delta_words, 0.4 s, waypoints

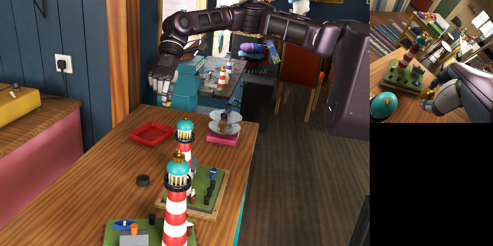R -31 329 805, -2 100 -4, -29 -5 -96, 10, tips 13 24 104, 13 55 105, 6 38 53, -9 35 47, -18 35 43. Base. Camera 652, 2 44 90, 100 -5 0

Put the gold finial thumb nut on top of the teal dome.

R right 47 down 25 away 9 tipaway 2 ccw 14 close 10t501514496i502486496m500500501r500500500l501500500 B500500500
